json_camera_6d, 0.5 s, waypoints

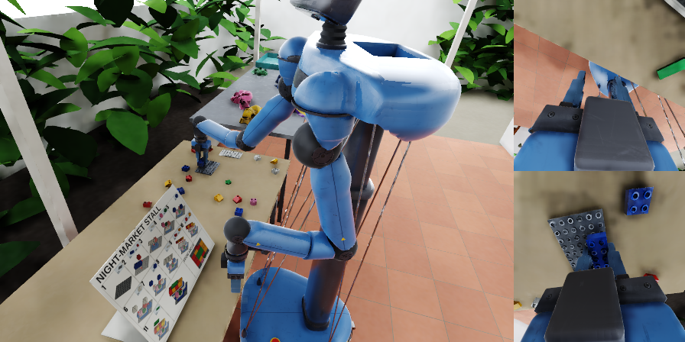R -299 -59 1618, -5 83 55, -95 -20 22, 30. L -66 350 939, -5 84 55, -1 -55 84, 50. Base. Camera 898, 5 -83 -55
{"right": {"position": [-0.299, -0.059, 1.618], "rotation": [-0.295, 0.513, -0.806, -0.954, -0.205, 0.219], "gripper": 0.030}, "left": {"position": [-0.066, 0.350, 0.939], "rotation": [-0.999, -0.033, -0.037, -0.013, -0.549, 0.836], "gripper": 0.050}, "base": [0.000, 0.000, 0.000]}

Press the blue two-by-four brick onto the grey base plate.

{"right": {"position": [-0.300, -0.053, 1.621], "rotation": [-0.295, 0.513, -0.806, -0.954, -0.204, 0.219], "gripper": 0.000}, "left": {"position": [-0.066, 0.350, 0.938], "rotation": [-0.999, -0.033, -0.039, -0.014, -0.551, 0.835], "gripper": 0.050}, "base": [0.000, -0.001, 0.000]}
